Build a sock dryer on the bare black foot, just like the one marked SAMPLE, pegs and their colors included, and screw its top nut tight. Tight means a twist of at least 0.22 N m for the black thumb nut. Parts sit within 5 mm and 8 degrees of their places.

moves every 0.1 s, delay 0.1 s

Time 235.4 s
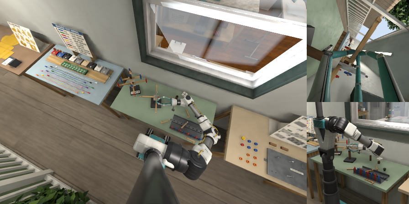C567 R507738348400502502498400502005t500484698i502504699m496504698e614708266

R498502503500501500500
hold
hold
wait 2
R499500502501500501500
R499502504501500503500
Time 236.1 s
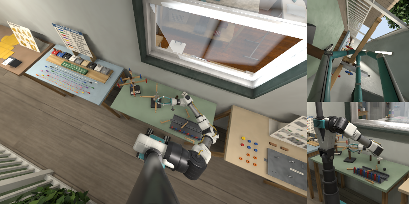C567 R507739350400502503498400502005t500484698i502504699m496504698e612709267

R500503506502501504500
R499503506502501504500
R499502505502501503500
hold
R499502501
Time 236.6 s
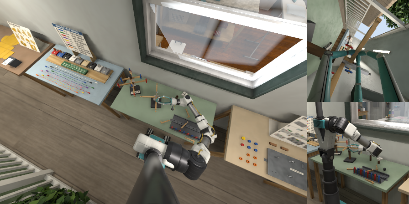C567 R507740352400497503503400500005t500484698i502504699m496504698e609712268

R499502500e495505499
R499503500e493508497
R499505499e492509497
R498508499501500500500e492509498
R499511499
